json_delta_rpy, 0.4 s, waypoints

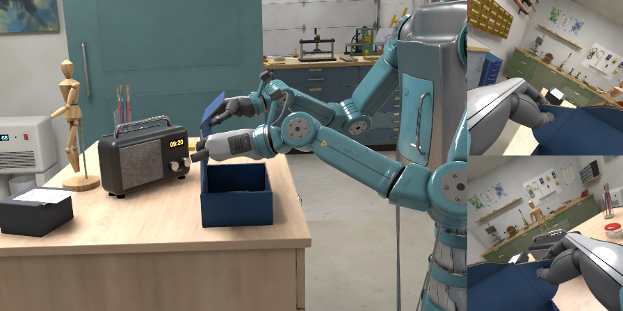R 613 -150 183, 53 78 -34, 83 -56 0, 0, tips 15 39 124, 21 52 124, 4 55 126. L 614 150 183, 51 -79 -35, -84 -54 0, 0, tips 15 -39 124, 21 -51 125, 4 -55 125. Base. Camera 550 1174 439, 0 -97 -25, -100 1 -4

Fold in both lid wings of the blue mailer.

{"right": {"position": {"x": -19.7, "y": 9.0, "z": -1.5}, "rotation": {"roll": -0.1, "pitch": -0.1, "yaw": -20.0}, "thumb": {"thumb_x": 1.9, "thumb_y": 17.0, "thumb_z": -6.7}, "index": {"index_x": -0.8, "index_y": -10.1, "index_z": -4.6}, "middle": {"middle_x": 0.0, "middle_y": -10.0, "middle_z": -5.0}}, "left": {"position": {"x": -19.8, "y": -9.1, "z": -1.7}, "rotation": {"roll": 0.0, "pitch": 0.1, "yaw": 20.2}, "thumb": {"thumb_x": 3.1, "thumb_y": -19.2, "thumb_z": -8.1}, "index": {"index_x": -1.2, "index_y": 12.3, "index_z": -5.6}, "middle": {"middle_x": 1.0, "middle_y": 8.0, "middle_z": -4.0}}, "base": {"forward": 0.0, "left": -0.1, "turn_left": 0.0}}
